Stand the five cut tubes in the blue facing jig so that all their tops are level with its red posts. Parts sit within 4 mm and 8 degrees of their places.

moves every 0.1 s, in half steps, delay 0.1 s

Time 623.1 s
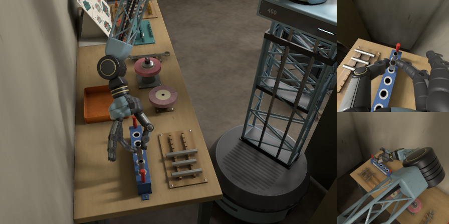C544 R473716430529568433409498459011t500482675i530595676m500515678r470595676e504587540

hold
hold
hold
R503498499
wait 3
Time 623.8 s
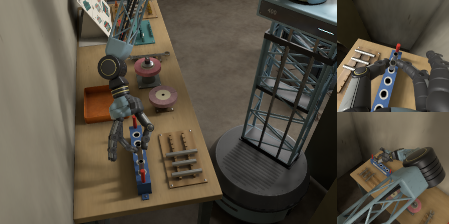C544 R474716430529568433409498459011t500482675i530595676m500515678r470595676e504586540

R500500500
R502504501501500503500
R502508501503500505500
R502510501504500506500
R501512503
R502512501
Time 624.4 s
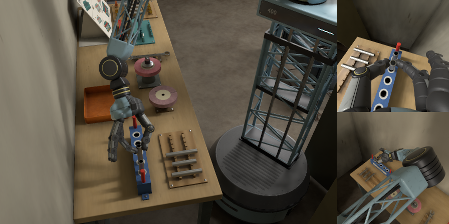C544 R474717430527570434409496459011t500482675i530595676m500515678r470595676e504586539

R502512501
R500510500
R502512501
R502512501
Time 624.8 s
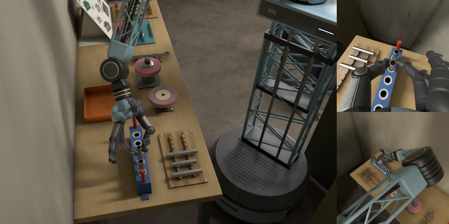C544 R474720430527570434409497459011t500482675i530595676m500515678r470595676e504588539

R500512500
R500510500
R500510500
R500512500
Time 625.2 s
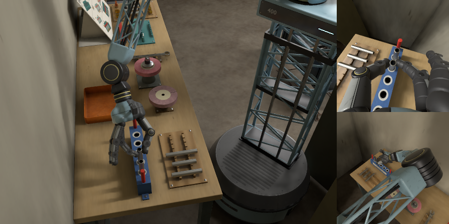C544 R474722430527570434409496459011t500482675i530595676m500515678r470595676e503589539

R500512500
hold
hold
hold
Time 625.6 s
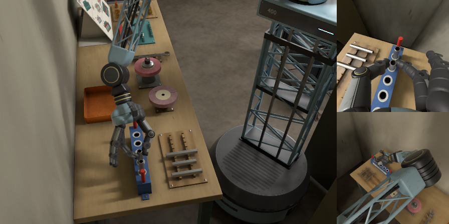C544 R474724430527570434409497459011t500482675i530595676m500515678r470595676e503591539

hold
R502500501501500503500
R502502501
R502504501
R500506500
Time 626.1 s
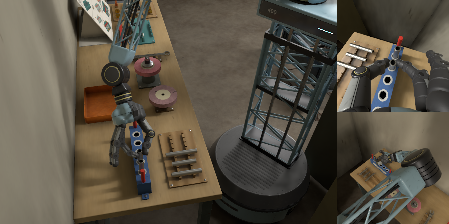C544 R474724430526571435409496459011t500482675i530595676m500515678r470595676e503591539

R500506500
R500500500
hold
R501500498
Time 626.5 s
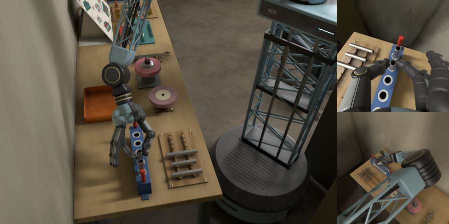C544 R474724430526571435409496459011t500482675i530595676m500515678r470595676e503591539

hold
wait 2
Rt500514494m500476489
Rt500503499m500494498
Rt500499500m500500501
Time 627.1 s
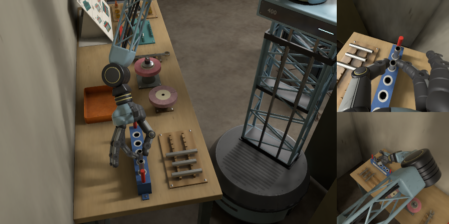C544 R474724430526571435409496459011t500481675i530595676m500516678r470595676e503591538

Rm500501500
Rt500499500
Rm500500499
Rt500496500m500503499
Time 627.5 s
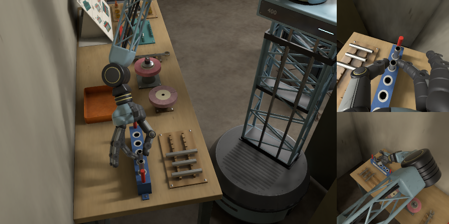C544 R474724430526571435409496459016t500479675i530595676m500518678r470595676e503591538

Rt500495499m500504499
Rt500496500
Ri500513493m500503500r500513493
R502494501i500517491m500502501r500517491
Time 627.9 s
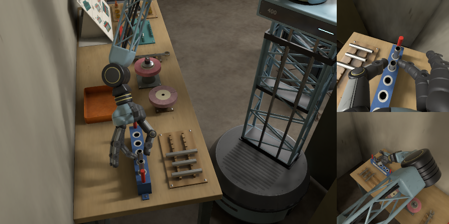C544 R474725430526571435409496459023t500475675i530597675m500522677r470597675e503591538

R501478504t500499501i500517490r500517490
R501460509501498503500i500516489r500516489
R506450515503494509500i500512491r500512490
R516450514508488520500i500510492r500510492
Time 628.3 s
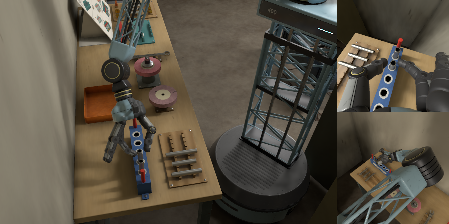C544 R474718431525572436410494457026t500474676i530619662m500523678r470619662e504584540

R529458514513482530500r500506495
R537466510516476539500i500503497
R543472510520474542500
R544478513521472545500
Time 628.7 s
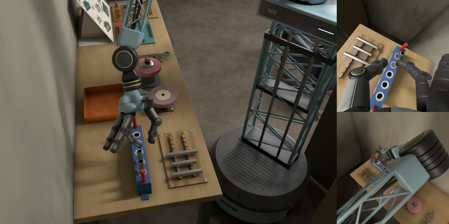C544 R481711434515583446421478444026t500474676i530623659m500523678r470625657e510565534

R548492514521472543500i500503497
R552508515521474543500
R556522515520476542500
R558530515518476542500
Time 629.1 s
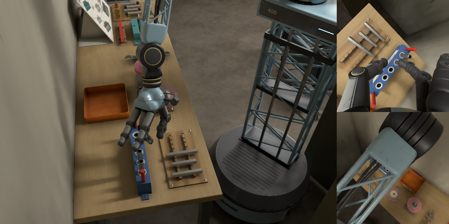C544 R490712437497591459441465427026t500474676i530622660m500523678r470625657e519549519

R558536515518476540500
R556536517519476538500i500504496e555478373
R558540515520476541500e556492371
R561542518521476543500e550510375
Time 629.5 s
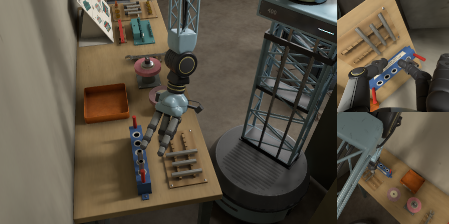C544 R501719440478592467465461415026t500474676i530622660m500523678r470625657e528545498

R563544521521474545500i500503497e544528382
R563544521521474545500e539544384
R564546522523474546500e544560375
R564546522523474546500e554576364
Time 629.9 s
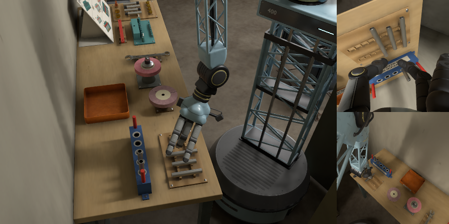C544 R513727444457586473492467406026t500474676i530621660m500523678r470625657e536552476

R563548519521476543500i500503497e558590365
R555546518518478540500e558598378
R541546516513484532500e560594391
R526546511508490520500i500503497e548582419
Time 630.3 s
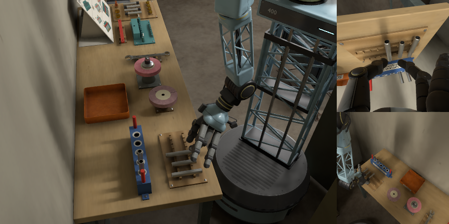C544 R523735448439575474514479403026t500474676i530620661m500523678r470625657e546570453

R513542504504496512500e528562448
R506536502i500503497e508548475
R501526503i500503497e499532489
R500514500i500503497
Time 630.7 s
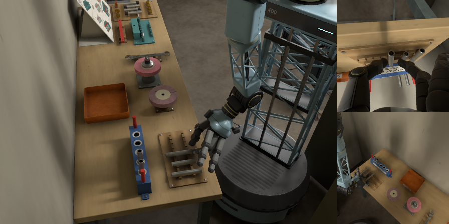C544 R525742448436573474517481403026t500474676i530618663m500523678r470625657e549580446

Ri500503497
Ri500503497
hold
Ri500505496
Ri500506495
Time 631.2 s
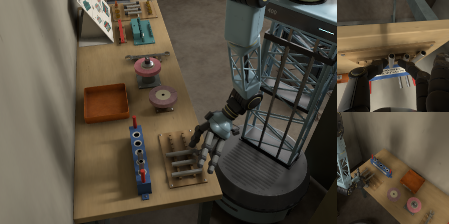C544 R525743448436573475517481403026t500474676i530615665m500523678r470625657e549580446

hold
Ri500505496
Ri500505496
Ri500505496
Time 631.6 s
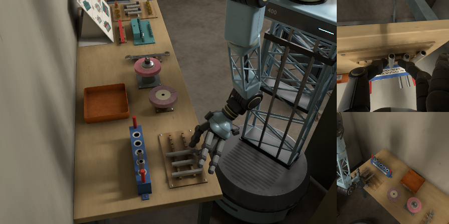C544 R525743448436573475517481403026t500474676i530621661m500523678r470625657e549580446

Ri500503497
hold
R499500502
hold
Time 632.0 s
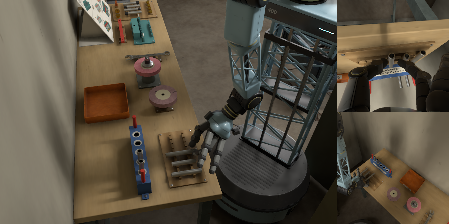C544 R525743448436573475517481403026t500474676i530624657m500523678r470625657e549580446

hold
hold
R500502500
R500506500
R499508502503500499500
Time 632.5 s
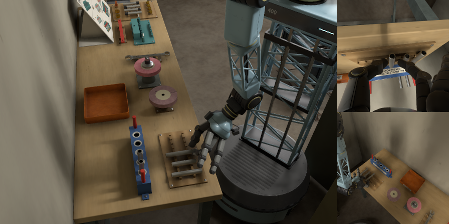C544 R525743448436573475517481403026t500474676i530625657m500523678r470625657e549581446

R499510502
R500510500
R500510500
R500510500
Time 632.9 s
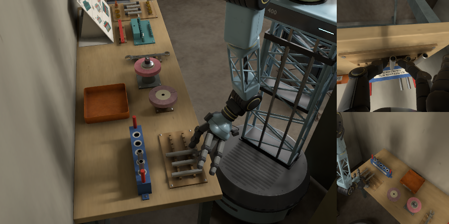C544 R525745449436573476517482403026t500474676i530625657m500523678r470625657e549583445

R500510500
R500510500
R500500500
hold
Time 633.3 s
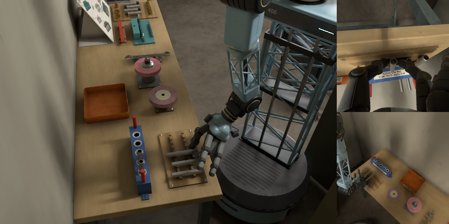C544 R525747449436573476517482403025t500475675i530625657m500523678r470625657e549584445

hold
hold
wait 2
Rm500499500
Rt500504501m500495500
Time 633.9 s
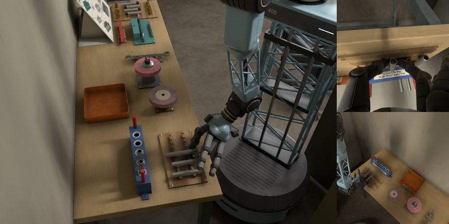C544 R525746449436573476517482403025t500475675i530625657m500523678r470625657e549584445

R500498500t500504500
Rt500505500m500495500
Rt500505500m500495500
Rt500505500m500494500
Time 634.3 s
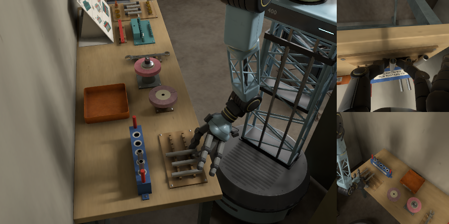C544 R525746449436573475517482403016t500479676i530625657m500518678r470625657e549583445

Rt500502499m500496498
Rt500512495i500495504m500480491r500497502
Rt500522489i500493506m500466481r500494505
Rt500527486i500493506m500460476r500492506
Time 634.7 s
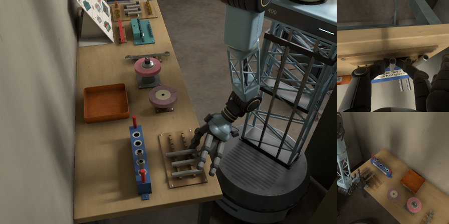C544 R525746449437573475517482403012t500481675i530621660m500515677r470621660e549583445

Rt500526487i500492506m500461477r500492506
R500484500i500492506r500492506
R498466499499502497500i500492506r500492505
R490446499494508487500i500492505r500492505
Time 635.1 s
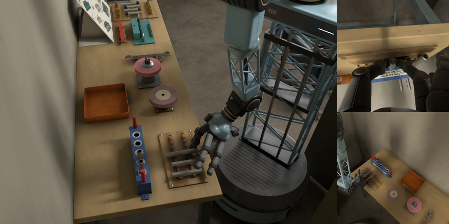C544 R525744448437574476517482403011t500482675i530612667m500515677r470612667e549580446

R482434498488516473500i500492505r500492505
R472430497483522463500i500492505r500492505
R466432495481524456500i500492505r500492505
R461440496481524456500r500491504e450398631
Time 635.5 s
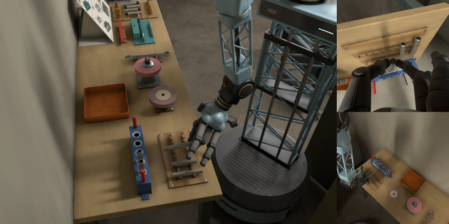C544 R521731448451584475498471404011t500482675i530602673m500515677r470602673e541558464

R458446494482522458500
R458454494483522463500i500499500r500495502
R452458492483520463500
R452462492482520465500
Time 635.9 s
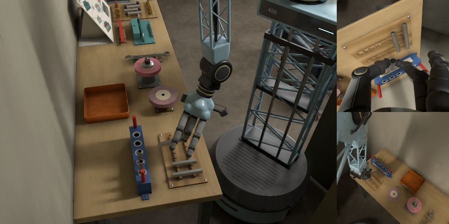C544 R513722447470591471475464410011t500482675i530599675m500515677r470595676e533545488

R449462494482520465500i500497501
R453462495482520465500
R451462494483518463500
R448460493481520462500i500498501
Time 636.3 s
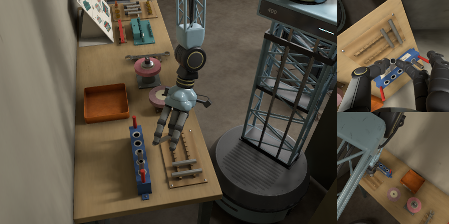C544 R504715446487593465455463419011t500482675i530596676m500515677r470595676e525543512

R444460492482522460500
R441456493480524458500
R439454492479526455500
R437456492477526454500
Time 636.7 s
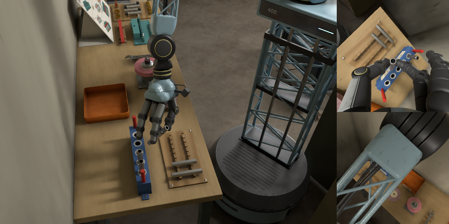C544 R493706444506589454433470432011t500482675i530595676m500515677r470595676e518548533

R437462492477526456500
R440478490478524459500
R444494492481522462500
R446512492484518467500
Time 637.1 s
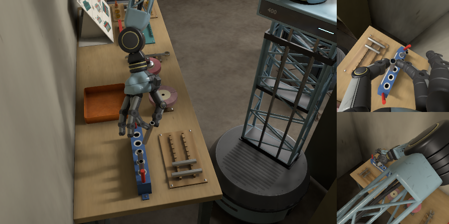C544 R481701442521578441416484448011t500482675i530595676m500515677r470595676e512561546

R449522494486516472500
R460526495489514477500
R468522496491510484500
R482516496494506492500
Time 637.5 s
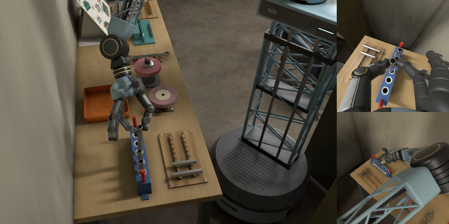C544 R473705441528569433410495457011t500482675i530595676m500515677r470595676e507575549

R492508497497504497500
R498500499
hold
hold
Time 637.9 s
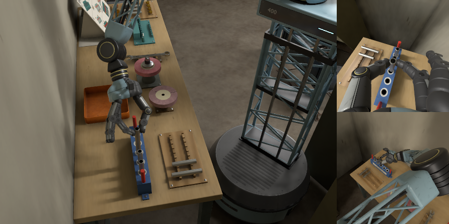C544 R472706441528567431409495459011t500482675i530595676m500515677r470595676e506577550

hold
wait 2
R500500500
R500504500501500498500
R499508502501500496500
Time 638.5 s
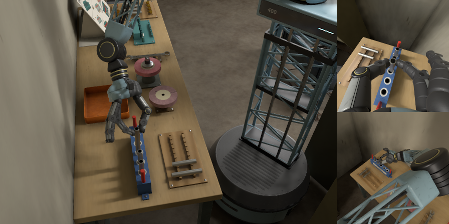C544 R472707441528567431409496459011t500482675i530595676m500515677r470595676e506578549

R499512504501500496500
R499512504501500496500
R499512504
R499510502
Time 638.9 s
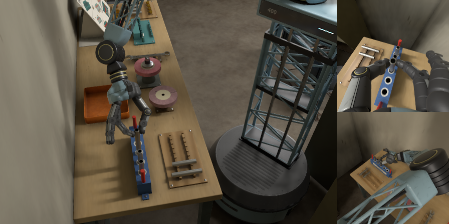C544 R471709441530567432409498459011t500482675i530595676m500515677r470595676e506580548

R500510500
R500510500
R500510500
R500512500
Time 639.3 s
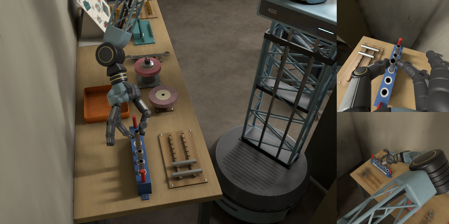C544 R471711442530567432409498459011t500482675i530595676m500515677r470595676e505582548

R500512500
R502512501
R502510501
R500510500
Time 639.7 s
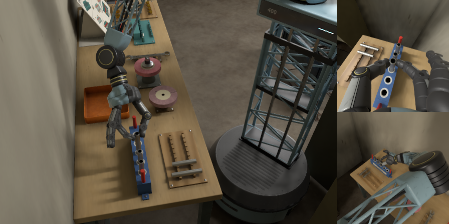C544 R471714442530567432409498459011t500482675i530595676m500515677r470595676e505584548

R500510500
R500510500
R502510501
R500510500
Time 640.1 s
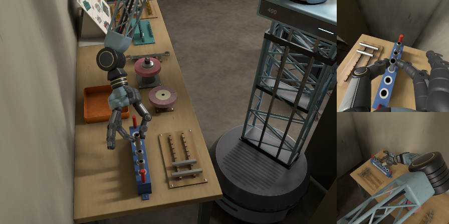C544 R471716442530567432409498459011t500482675i530595676m500515677r470595676e504585548

R500512500
R500512500
R500510500
R500508500
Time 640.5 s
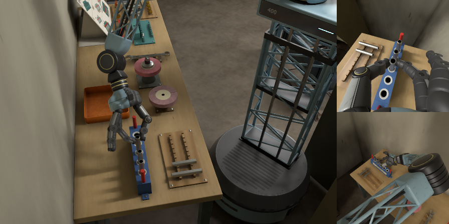C544 R471718442530567432409498459011t500482675i530595676m500515677r470595676e504587548

R500510500
R500512500
R500512500
R502510501
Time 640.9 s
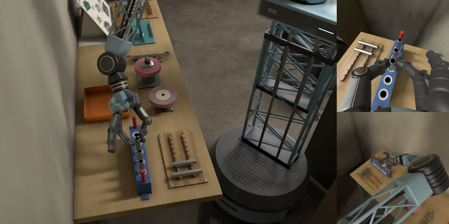C544 R471721442530567432409498459011t500482675i530595676m500515677r470595676e504589547

R503510499
R502510501
R500512500
R500512500
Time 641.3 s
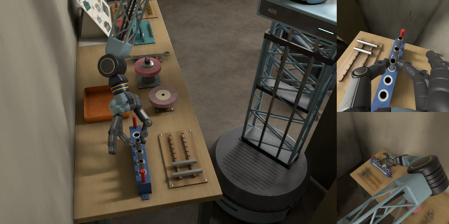C544 R471723442530567432409498459011t500482675i530595676m500515677r470595676e503591547

R500510500
R500508500
R500506500
hold
